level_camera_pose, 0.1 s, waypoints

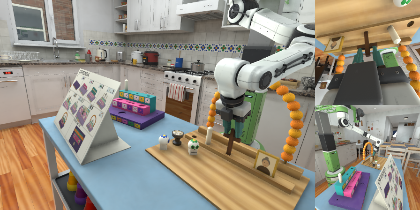R 281 255 549, 30 93 23, -63 1 78, 31. Base. Camera 375, 2 30 95, 100 -6 0
R570564387530593523437501578031 B500500500

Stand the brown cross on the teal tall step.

R570564387529593524436500577000
